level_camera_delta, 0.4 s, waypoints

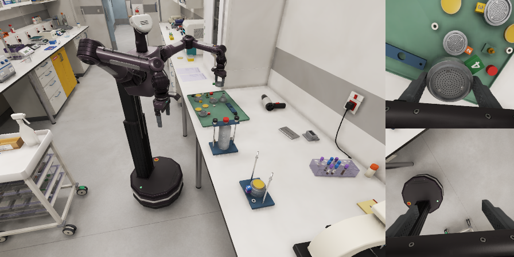R -159 586 891, 0 100 0, -25 0 -97, 110. L 228 718 1649, 0 100 0, -55 0 83, 75. Base. Camera 901, -1 59 81, 100 1 0

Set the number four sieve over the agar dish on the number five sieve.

R500500500 L490452440500439500493 B500500500
